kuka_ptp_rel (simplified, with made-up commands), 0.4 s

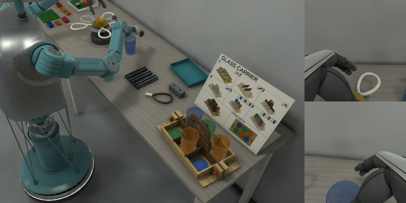R joints 65 0 -50 67 20 -59 78, 675 67 129, 16 58 -80, 96 -27 0, 96, tips 15 -9 124, 22 103 125, 4 103 126. L joints 47 52 -18 104 60 -68 59, 600 299 231, 22 -60 -77, -94 -34 0, 91, tips 15 6 124, 21 -99 126, 4 -100 125. Torso joints 259. Base. Camera -185 -1230 1086, 44 56 -70, 79 -61 1

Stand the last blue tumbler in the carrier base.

R: PTP_REL {A1 -0.82, A2 -1.50, A3 -2.85, A4 -5.19, A5 -1.25, A6 5.31, A7 1.93}
L: PTP_REL {A1 -0.03, A2 -0.03, A3 -0.04, A4 0.00, A5 -0.06, A6 0.02, A7 0.01}
L: GRIP(90.4)
